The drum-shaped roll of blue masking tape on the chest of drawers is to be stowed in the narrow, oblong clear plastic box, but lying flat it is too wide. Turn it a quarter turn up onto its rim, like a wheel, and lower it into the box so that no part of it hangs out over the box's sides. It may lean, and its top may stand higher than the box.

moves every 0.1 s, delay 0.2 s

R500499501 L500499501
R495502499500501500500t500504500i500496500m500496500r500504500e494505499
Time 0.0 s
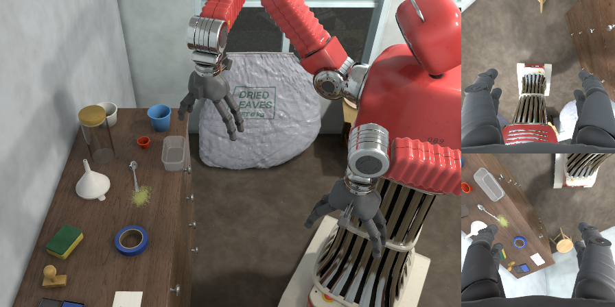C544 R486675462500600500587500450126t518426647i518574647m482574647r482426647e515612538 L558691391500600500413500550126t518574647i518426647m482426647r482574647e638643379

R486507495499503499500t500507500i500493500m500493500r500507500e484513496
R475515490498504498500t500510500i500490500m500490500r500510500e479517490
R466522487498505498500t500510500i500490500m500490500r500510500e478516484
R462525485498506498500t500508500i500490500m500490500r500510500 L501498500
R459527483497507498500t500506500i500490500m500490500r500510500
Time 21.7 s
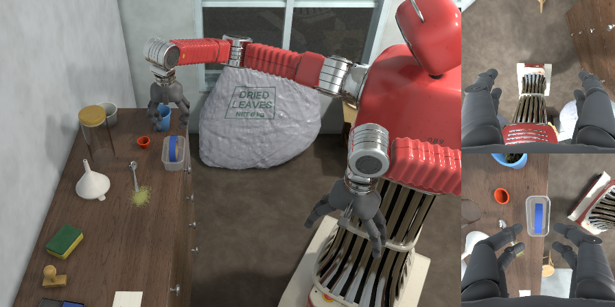C544 R452716511500600500600500505048t519468647i518532647m482532647r482468647e502689568 L558691391500600500413500550126t518574647i518426647m482426647r482574647e638644379

hold
hold
hold
hold
hold
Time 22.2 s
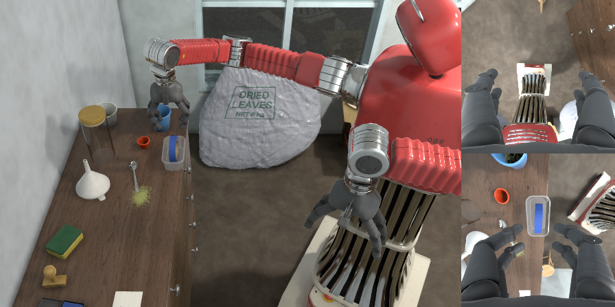C544 R452716511500600500600500505048t519468647i518532647m482532647r482468647e502689568 L558691391500600500413500550126t518574647i518426647m482426647r482574647e638644379

done
